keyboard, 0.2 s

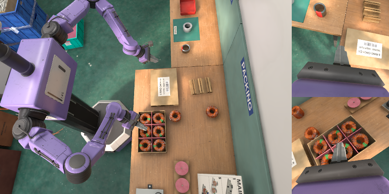R -184 1064 217, 62 72 -30, -44 0 -90, 0. L -113 1064 643, 59 81 0, 0 0 -100, 0. Base. Camera 1165, -15 92 35, 99 16 0

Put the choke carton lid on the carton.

R> d14 r4 w24 q5 j2 L> f5
